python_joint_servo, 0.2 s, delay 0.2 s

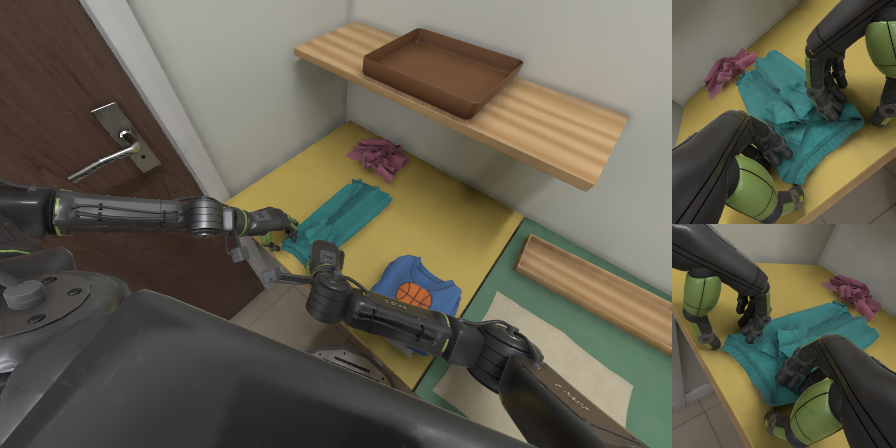R joints 35 2 -87 105 -6 -82 89, 321 172 18, 6 30 -95, 98 16 12, 32, tips 15 23 124, 21 70 126, 4 70 125, -12 71 121, -28 73 109. L joints 57 81 -99 121 35 -16 39, 356 266 17, 5 -13 -99, -83 54 -11, 32, tips 15 -23 124, 21 -70 125, 4 -70 125, -12 -71 122, -28 -73 110. Torso joints 383. Base. Head 20 56. Camera 87 27 600, 53 19 -83, 34 -94 0
right.servo_j([0.611, 0.034, -1.519, 1.828, -0.113, -1.435, 1.546])
right.gripper.move(0.032)
right.move_thumb(0.015, 0.023, 0.124)
right.move_index(0.021, 0.070, 0.126)
right.move_middle(0.004, 0.070, 0.125)
right.move_ring(-0.012, 0.071, 0.121)
right.move_little(-0.028, 0.073, 0.109)
left.servo_j([0.991, 1.422, -1.731, 2.112, 0.618, -0.281, 0.673])
left.gripper.move(0.032)
left.move_thumb(0.015, -0.023, 0.124)
left.move_index(0.021, -0.070, 0.125)
left.move_middle(0.004, -0.070, 0.125)
left.move_ring(-0.012, -0.071, 0.122)
left.move_little(-0.028, -0.073, 0.110)
torso.move(0.383)
base.move(0.000, 0.000, 0.000)
head.move(0.345, 0.976)

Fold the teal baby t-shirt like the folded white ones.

right.servo_j([0.612, 0.034, -1.515, 1.819, -0.109, -1.426, 1.544])
right.gripper.move(0.018)
right.move_thumb(0.015, 0.030, 0.124)
right.move_index(0.021, 0.061, 0.125)
right.move_middle(0.004, 0.062, 0.125)
right.move_ring(-0.012, 0.064, 0.121)
right.move_little(-0.027, 0.063, 0.109)
left.servo_j([0.992, 1.413, -1.730, 2.104, 0.620, -0.282, 0.674])
left.gripper.move(0.017)
left.move_thumb(0.015, -0.031, 0.124)
left.move_index(0.021, -0.061, 0.125)
left.move_middle(0.004, -0.062, 0.125)
left.move_ring(-0.012, -0.061, 0.122)
left.move_little(-0.027, -0.064, 0.110)
